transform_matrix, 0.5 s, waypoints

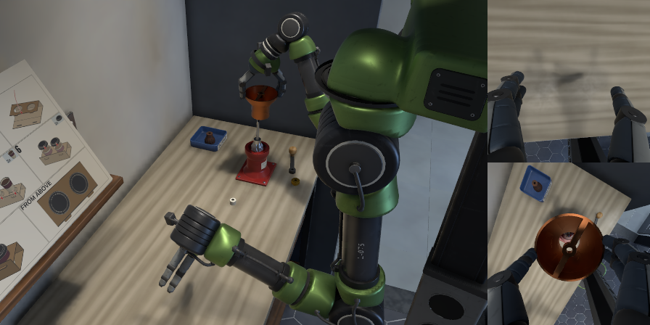R 535 -290 317, 17 -18 -97, -70 -71 1, 95, tips 0 -56 145, 12 57 147, -12 56 146. L 420 243 149, 38 3 -93, 9 -100 1, 126, tips 0 75 145, 12 -74 147, -12 -74 147. Base. Camera -71 783 976, 42 -68 -60, -85 -53 1
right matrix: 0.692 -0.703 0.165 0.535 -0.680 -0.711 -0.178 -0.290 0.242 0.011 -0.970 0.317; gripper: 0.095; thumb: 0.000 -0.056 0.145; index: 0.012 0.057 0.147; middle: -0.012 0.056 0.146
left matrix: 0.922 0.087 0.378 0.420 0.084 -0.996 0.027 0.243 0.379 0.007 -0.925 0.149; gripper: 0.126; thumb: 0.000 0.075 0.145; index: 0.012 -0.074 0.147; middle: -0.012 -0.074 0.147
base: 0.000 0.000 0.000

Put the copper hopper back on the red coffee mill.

right matrix: 0.683 -0.712 0.163 0.548 -0.689 -0.702 -0.179 -0.298 0.242 0.010 -0.970 0.241; gripper: 0.080; thumb: 0.000 -0.038 0.146; index: 0.012 0.041 0.148; middle: -0.012 0.041 0.147
left matrix: 0.922 0.088 0.378 0.420 0.084 -0.996 0.026 0.243 0.379 0.007 -0.925 0.150
